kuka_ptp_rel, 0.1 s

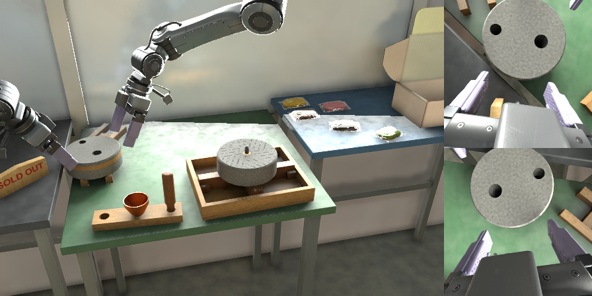R joints 25 12 -65 71 -55 -29 5, 312 65 806, -15 45 -88, 95 31 0, 94. L joints 31 61 -106 105 2 -20 42, 238 221 806, 25 -40 -88, -85 -53 0, 94. Torso joints 597. Base. Camera -728 40 1346, 84 -20 -51, -25 -97 -2

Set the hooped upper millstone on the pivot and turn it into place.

R: PTP_REL {A1 -0.04, A2 -0.66, A3 -0.39, A4 -1.47, A5 0.90, A6 0.42, A7 -0.88}
L: PTP_REL {A1 -0.29, A2 -1.05, A3 0.14, A4 -1.25, A5 0.09, A6 0.20, A7 0.13}
